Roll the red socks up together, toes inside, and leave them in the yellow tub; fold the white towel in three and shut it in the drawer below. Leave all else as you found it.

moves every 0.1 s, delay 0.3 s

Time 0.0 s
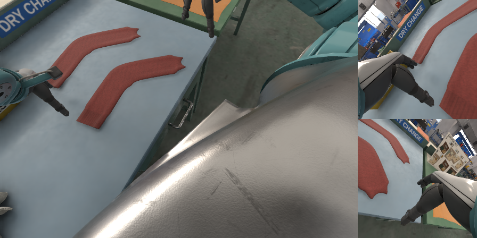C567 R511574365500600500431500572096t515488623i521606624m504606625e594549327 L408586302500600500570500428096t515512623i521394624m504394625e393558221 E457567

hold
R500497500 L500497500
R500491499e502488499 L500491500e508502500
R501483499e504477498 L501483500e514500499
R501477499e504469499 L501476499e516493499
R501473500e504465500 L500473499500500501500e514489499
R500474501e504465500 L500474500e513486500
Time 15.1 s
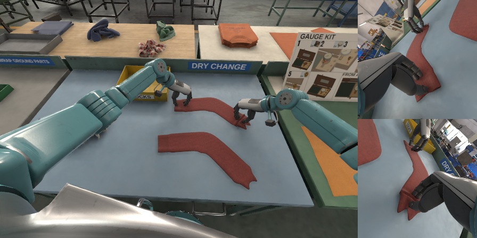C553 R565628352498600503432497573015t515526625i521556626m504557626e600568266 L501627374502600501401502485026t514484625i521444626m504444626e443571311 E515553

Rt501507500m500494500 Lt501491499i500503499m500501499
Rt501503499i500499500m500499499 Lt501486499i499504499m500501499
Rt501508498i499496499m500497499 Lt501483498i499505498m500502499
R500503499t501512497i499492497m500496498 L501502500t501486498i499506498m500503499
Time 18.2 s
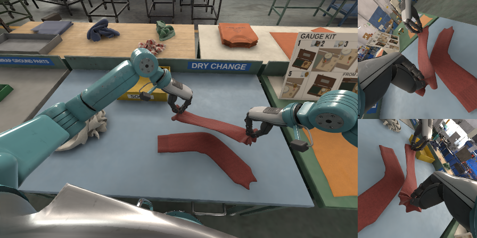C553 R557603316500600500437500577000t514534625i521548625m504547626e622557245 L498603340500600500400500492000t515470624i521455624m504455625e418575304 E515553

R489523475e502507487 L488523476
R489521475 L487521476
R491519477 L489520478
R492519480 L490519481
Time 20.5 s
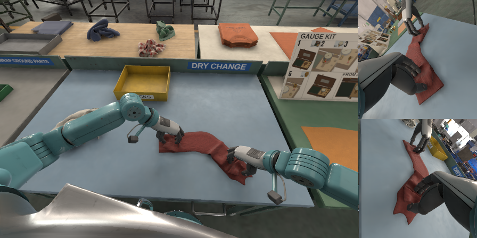C553 R550627296500600500437500577046t515516625i521577626m504577625e621567233 L488627320500600500400500492037t515480624i521428626m504427626e402584286 E515553

Ri500496501
R500499499
L499499500
R501499498 L497499500
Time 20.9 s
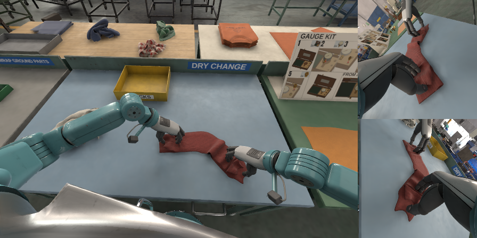C553 R550627296500600500437500577052t515514625i521581625m504581625e621567233 L488627320500600500400500492040t515481625i521426625m504426626e402584286 E515553

R502499498 L497499500
R502499498 L497499499
R502499498 L497498499
R502496498 L498495500
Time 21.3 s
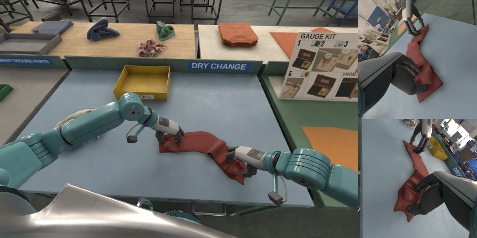C553 R550626295500600500437500577050t515514625i521579625m504580625e622566233 L487626320500600500400500492040t515481625i521426625m504426626e402584286 E515553

R502490498 L499490500
R505485500501500500500 L502484499500499500500
R512482503502500501500 L508480498500497500500
R524484506503500502500 L520481495500494500500
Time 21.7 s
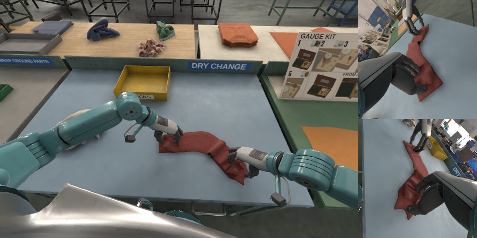C553 R551625294500600500437500577050t515514625i521579625m504580625e622566231 L486625320500600500400500492040t515481625i521426625m504426626e400583286 E515553

R537489508504500504500 L533486491500490500500
R546494510505500505500 L543492488500486500500
R549496512506500505500 L549494488500484500500
R549497512506500505500 L550495487500484500500
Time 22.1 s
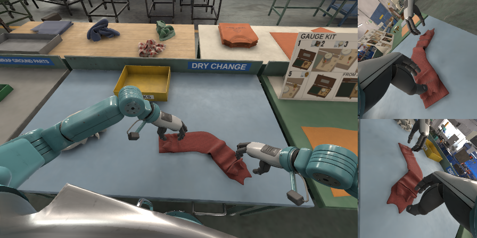C553 R558618296498600503437496577050t515514625i521579625m504580625e626560228 L492617319500600500401500485040t515481625i521426625m504426626e403583288 E515553

R548497512506500505500 L550496487500484500500
R541497510505500504500 L550496487500484500500
R529498507504500502500 L551496486500484500500
R515499504503500501500 L549497485501484500500
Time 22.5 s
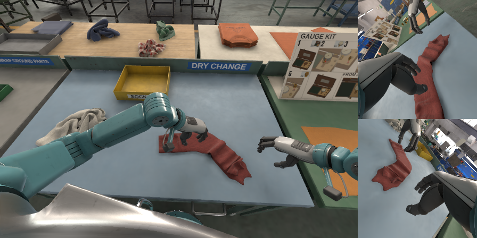C553 R578616301491599511437485577050t515514625i521579625m504580625e630550219 L512615314500600500407500464040t515481625i521426625m504426626e421590290 E515553

R506499502 L547498483502486500500
L543501477503490501500
L539506469503494502500e539497490
L535509465504497502500e532490500
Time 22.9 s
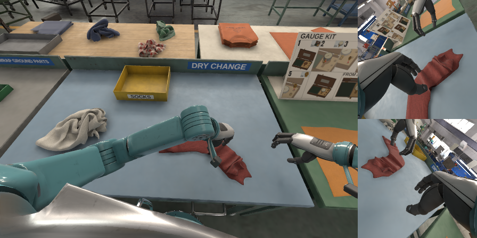C553 R588615305487598517438479576050t515514625i521579625m504580625e630548216 L533613308499600500418499443040t515481625i521426625m504426626e445594288 E515553

L531510464504499503500e529483507
L525510469504500503500e526482508
L517508477e520485506
L510504487501501501500e511491504
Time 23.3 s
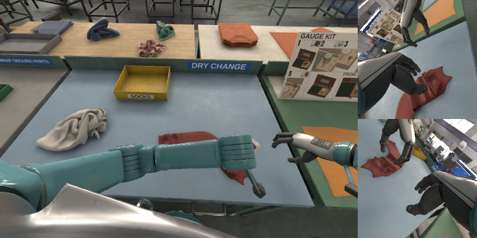C553 R588615305487598517438479576050t515514625i521579625m504580625e630548216 L550616296496600505423500436040t515481625i521426625m504426626e462593285 E515553

L504501495e505496502
hold
hold
hold
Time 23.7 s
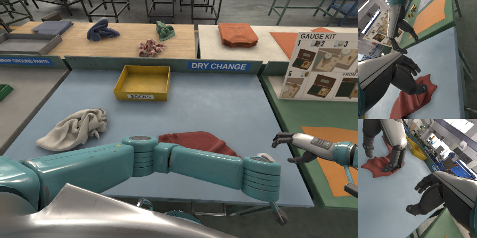C553 R588615305487598517438479576050t515514625i521579625m504580625e630548216 L556618287493599509423500437040t515481625i521426625m504426626e471586288 E515553

L499503501500500499500e498499502
L499506501e496497505
L498511502501500499500e495496507
L497515503502500498500e493500505
L497517503
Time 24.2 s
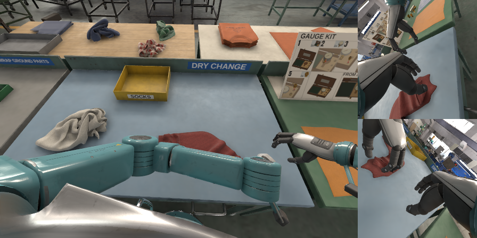C553 R588615305487598517438479576050t515514625i521579625m504580625e630548216 L556619287494599508423500437040t515481625i521426625m504426626e471586288 E515553

L497516503501500498500
L498512502
L498508501501500499500
L499504501
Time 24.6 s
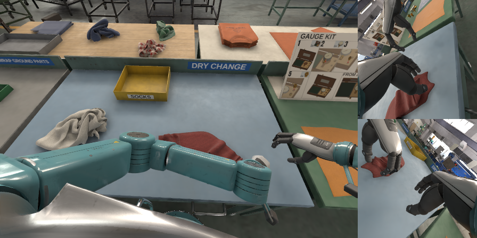C553 R588615305487598517438479576050t515514625i521579625m504580625e630548216 L555624288495599510423503437040t515481625i521426625m504426626e468586290 E515553

Lt500499500
L499504501500500500500
hold
Lt500497500i500503500m500503500
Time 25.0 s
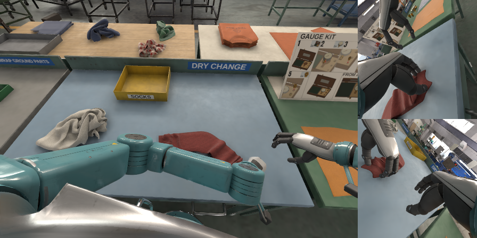C553 R588615305487598517438479576050t515514625i521579625m504580625e630548216 L555628289497599511423505437040t515481624i521426625m504426626e467587290 E515553

Lt500495500i500505500m500506500
Li500505500
Lt501495500i500505500m500506500
Lt501495500i500505500m500506500
Lt501495500i500505500m500506500
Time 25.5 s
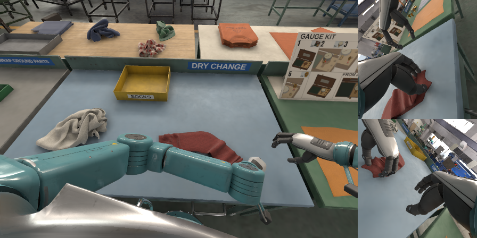C553 R588615305487598517438479576050t515514625i521579625m504580625e630548216 L555628289497599511423505437035t514480624i521429625m504430626e467587290 E515553

Lt501495500i500505500m500506500
Lt501494500i500505500m500506500
Lt501494500i500505500m500506500
Lt501494500i500506500m500506500
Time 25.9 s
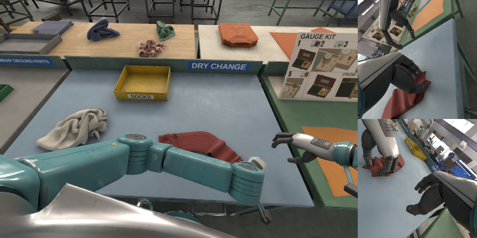C553 R588615305487598517438479576050t515514625i521579625m504580625e630548216 L555628289497599511423505437026t514477625i521435625m504437626e467587290 E515553

Lt501493500i500506500m500506500
Lt501493500i500506500m500506500
Lt501493500i500506500m500506500
Lt502493499i500506499m500506499
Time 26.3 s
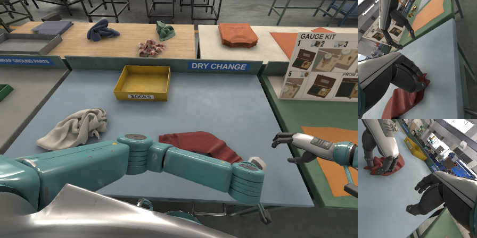C553 R588615305487598517438479576050t515514625i521579625m504580625e630548216 L555628289497599511423505437014t514473625i521442626m504445626e467587290 E515553

Lt502492499i500507498
Lt501493499
Lt501494500
Lt502495499i500501500m500503499
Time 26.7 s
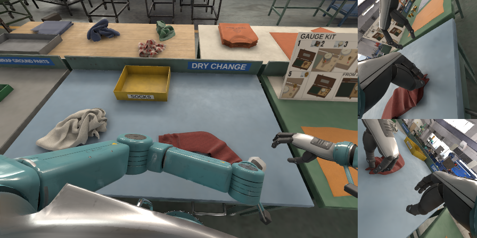C553 R588615305487598517438479576050t515514625i521579625m504580625e630548216 L555628289497599511423505437001t514466625i521449625m504451626e467587290 E515553

Lt502490497i499504499m501504498
Lt502487496i499507498m501505498
hold
hold
hold
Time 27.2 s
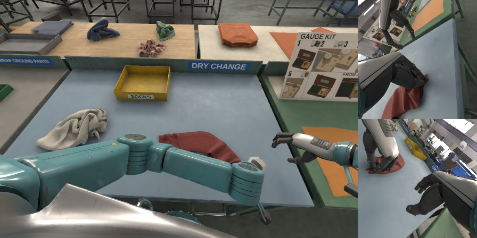C553 R588615305487598517438479576050t515514625i521579625m504580625e630548216 L555628289497599511423505437000t514464625i521450625m504452626e467587290 E515553

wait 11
L500500501498500499500
L500496501496500499500
L501490500493500497500i499506497e497493510
L502484498491500496500e497488516
L502485499491500497500e498488514
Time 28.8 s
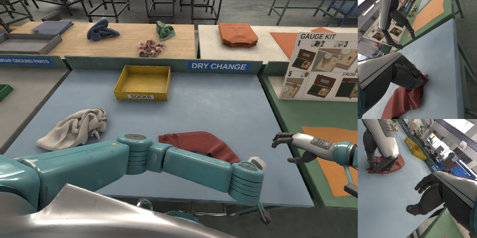C553 R588615305487598517438479576050t515514625i521579625m504580625e630548216 L555628289498599511423505437000t514464625i521451625m504453626e466587290 E515553

L501490499493500498500e498492509
Le499495505
L500498500
hold
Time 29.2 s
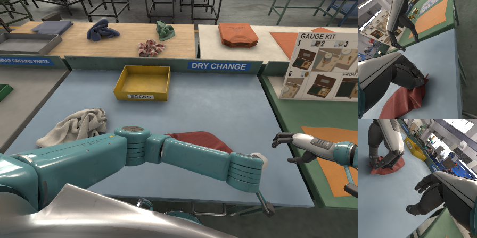C553 R588615305487598517438479576050t515514625i521579625m504580625e630548216 L555622288502600499423501436000t514463625i521451625m504452626e465584295 E515553

L500500500
hold
hold
hold
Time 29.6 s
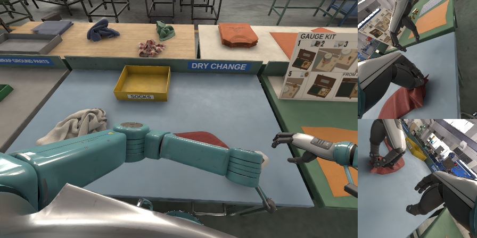C553 R588615305487598517438479576050t515514625i521579625m504580625e630548216 L556621288503600496423500436000t514463625i521451625m504452626e465583296 E515553

L500501500
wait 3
L497500503498500498500
L494499507495500496500
L490497512491500494500
L489496514489500492500
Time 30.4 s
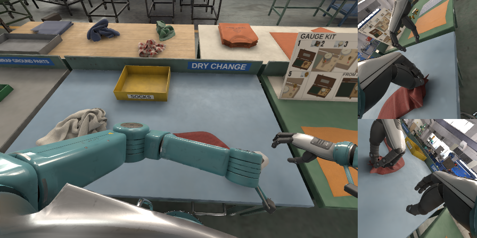C553 R588615305487598517438479576050t515514625i521579625m504580625e630548216 L556621288503600496423500436000t514463625i521451625m504452626e465583296 E515553

L489494514487500490500
L490494513486500488500
L490494512486500488500
L490495512486500489500
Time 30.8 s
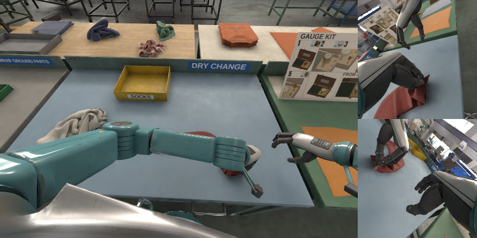C553 R588615305487598517438479576050t515514625i521579625m504580625e630548216 L552620292512598485423500436000t514463625i521451625m504452626e456584298 E515553

L490495513486500489500
L489498514485500489500
L488502515485500488500
L487504516486500488500
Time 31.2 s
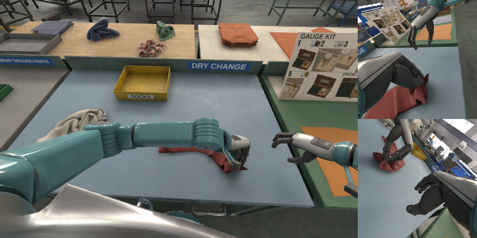C553 R588615305487598517438479576050t515514625i521579625m504580625e630548216 L549618296526591468423500437000t514463625i521451625m504452626e444586299 E515553

L486507516486500489500
L487509516485500489500
L488510516486499489500
L488510515486498488500
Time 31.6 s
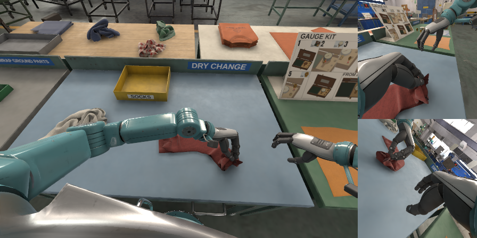C553 R588615305487598517438479576050t515514625i521579625m504580625e630548216 L544617302542575449423500437000t514463625i521451625m504452626e433586298 E515553

L489511512487497489500
L491511509488496490500
L494509506491497492500
L496506504494498494500
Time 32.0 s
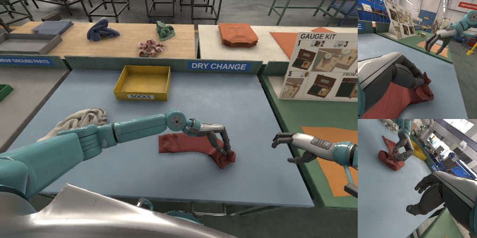C553 R588615305487598517438479576050t515514625i521579625m504580625e630548216 L539620308554555436424500436000t514463625i521451625m504452626e428588295 E515553

L499503502497499497500
hold
L500500500
hold
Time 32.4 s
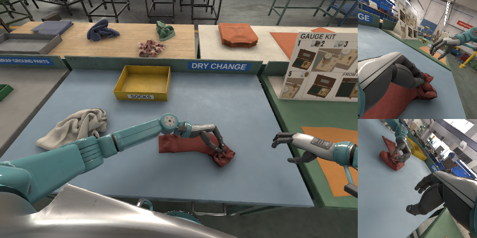C553 R588615305487598517438479576050t515514625i521579625m504580625e630548216 L536623311563538432426500432000t514463625i521450625m504452626e429593289 E515553

hold
hold
L499499501500498500500
L497498503499497499500e493499501
L494498504499495499500e490499499
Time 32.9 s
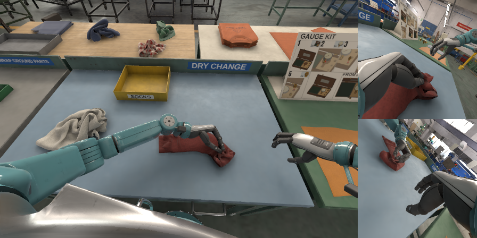C553 R588615305487598517438479576050t515514625i521579625m504580625e630548216 L536623311563537432427500432000t514463625i521450625m504453626e429594289 E515553

R500500500 L492497506499492498500
L491499507499491498500
L491501506499492499500
L494502504499494500500
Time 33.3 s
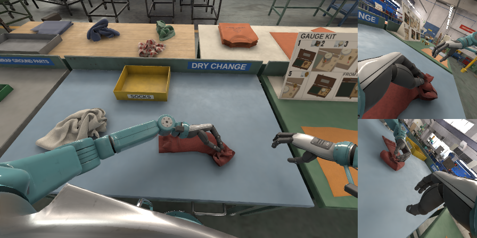C553 R588615305487598517438479576050t515514625i521579625m504580625e630548216 L535622312567536435431500428000t514463625i521450625m504453626e427593288 E515553

L496502503499495500500
L498501501
hold
hold
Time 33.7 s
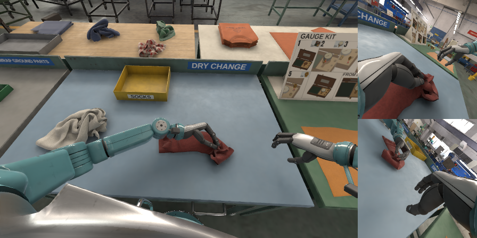C553 R588615305487598517438479576050t515514625i521579625m504580625e630548216 L532623315574534442438500421000t514462625i521450625m504453626e422594285 E515553

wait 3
L499501501500499499500i499507498
L498502501499498498500t501499499i500497501m499494500
L497502502498497497500t501517501i501477503m499477502
L496502503497496496500t501530500i500466501m500463500
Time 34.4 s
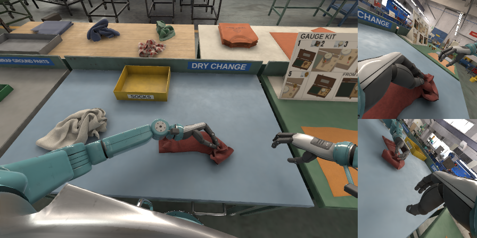C553 R588615305487598517438479576050t515514625i521579625m504580625e630548216 L531623315575534444440500420000t514462625i521450625m504453626e421594285 E515553

L494503503498495497500t500529500i500469499m501469499
L494503503499495498500i500482498m501483498
L493502503500494500500m500493498
R499500500 L493500503501494502500i500497499m500497499
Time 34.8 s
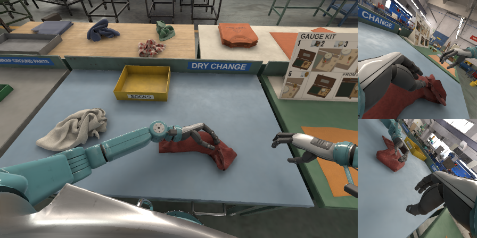C553 R588615305487598517438479576050t515514625i521579625m504580625e630548216 L530623316579529446444500417030t515476625i521431628m503431628e421596281 E515553

R494500500 L492497503502493504500
R488500501 L491494503502492505500
R484500501 L492491500502494505500e482489506
R483499501 L493490501502494505500e491502490
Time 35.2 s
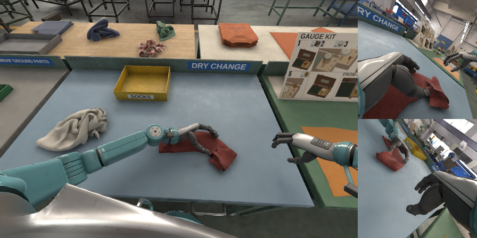C553 R588615305487598517438479576050t515514625i521579625m504580625e630548216 L528624318583529453451500413065t515494624i521413626m504413625e418597279 E515553

R482499501 L494491501502494506500e497511480
R481499501 L493491502502493507500e500512478
R474499502 L490488503503491509500e503514472
R465499502 L486484504504489511500
